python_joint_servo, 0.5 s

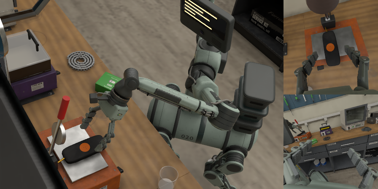R joints 8 59 83 134 -49 92 36, 262 -304 224, 72 68 -14, 58 -70 -42, 116. L joints 33 123 -14 90 -80 84 35, 397 667 171, 38 38 -85, 71 -71 0, 92. Torso joints 226. Camera 160 1458 1237, 8 -69 -72, -97 -22 10
right.servo_j([0.146, 1.025, 1.455, 2.333, -0.854, 1.598, 0.636])
right.gripper.move(0.116)
left.servo_j([0.568, 2.142, -0.247, 1.569, -1.390, 1.465, 0.603])
left.gripper.move(0.092)
torso.move(0.226)

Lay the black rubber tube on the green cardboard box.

right.servo_j([0.146, 1.025, 1.456, 2.332, -0.854, 1.599, 0.636])
left.servo_j([0.571, 2.089, -0.316, 1.573, -1.442, 1.399, 0.600])
left.gripper.move(0.052)
